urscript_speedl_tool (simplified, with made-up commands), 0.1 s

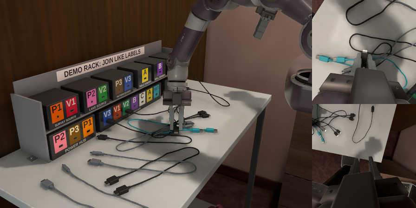R 417 198 1243, -29 96 5, 20 1 98, 29. L 73 461 933, -2 95 -32, -100 0 6, 19. Base. Camera 490, 0 38 93, 100 -1 0

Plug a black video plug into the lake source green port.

right: speedl(in_tool([0.000, 0.000, 0.000, 0.00, 0.00, 0.00]), a=5)
right: rq_move(176)
left: speedl(in_tool([-0.003, 0.116, -0.082, -0.31, 0.05, 0.83]), a=5)
left: rq_move(254)
set_base([0.000, 0.000, 0.00])
